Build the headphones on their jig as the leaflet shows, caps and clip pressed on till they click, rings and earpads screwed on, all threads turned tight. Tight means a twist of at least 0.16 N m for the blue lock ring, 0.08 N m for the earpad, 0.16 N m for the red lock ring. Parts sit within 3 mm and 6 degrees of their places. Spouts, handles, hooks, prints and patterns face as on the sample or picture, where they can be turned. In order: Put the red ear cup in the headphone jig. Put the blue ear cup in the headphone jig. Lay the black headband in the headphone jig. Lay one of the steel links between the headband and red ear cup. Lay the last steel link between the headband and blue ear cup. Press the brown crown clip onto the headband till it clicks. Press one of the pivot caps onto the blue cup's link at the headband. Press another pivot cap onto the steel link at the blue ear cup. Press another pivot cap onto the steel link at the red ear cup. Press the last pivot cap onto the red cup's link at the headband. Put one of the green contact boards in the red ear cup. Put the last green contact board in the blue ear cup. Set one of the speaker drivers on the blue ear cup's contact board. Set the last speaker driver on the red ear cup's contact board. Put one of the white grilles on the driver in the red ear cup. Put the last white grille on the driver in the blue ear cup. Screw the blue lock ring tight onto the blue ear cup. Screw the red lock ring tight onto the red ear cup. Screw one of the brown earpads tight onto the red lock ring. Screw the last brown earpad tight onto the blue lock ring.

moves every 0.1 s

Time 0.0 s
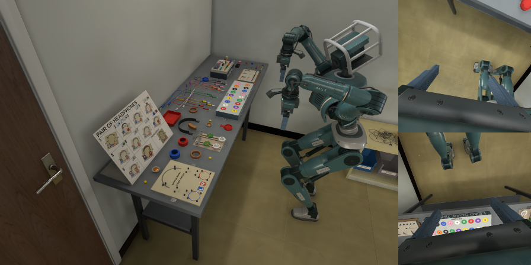C538 R619670594500600500474500404110e658628657 L597673487500600500525500597110e665630459

hold
R500498500 L500498500
R500491500e500491500 L500491500e500491500
R500483500e500482500 L500483500e500482500
R500476500e500477500 L500476500e500477500
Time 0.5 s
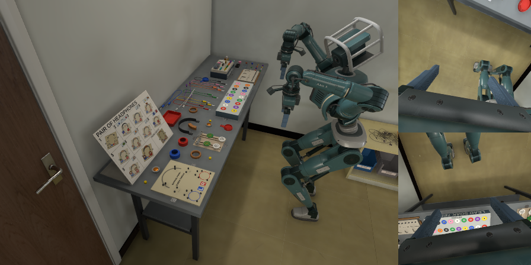C538 R619665594500600500474500404110e658624657 L597668487500600500525500597110e665627459

R500473500e501477499 L500473500e500476501
R500474500e501477499 L500474500e500477501
R500478500e500478500 L500478500e500478500
R500479500e500479500 L500479500e500478500
R500480500e500479500 L500480500e500479500
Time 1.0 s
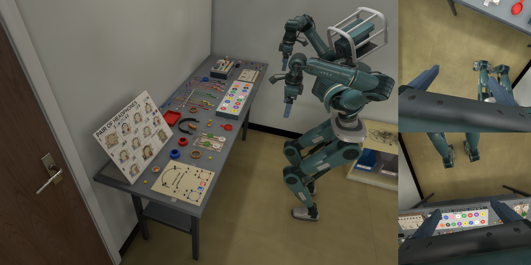C538 R619652594500600500473500404110e658612657 L597655487500600500525500597110e665615460

R500480500e500479500 L500480500e500480499
R500485500e499480502 L500485500e500481498
R500492500e499488502 L500492500e500488498
hold
hold
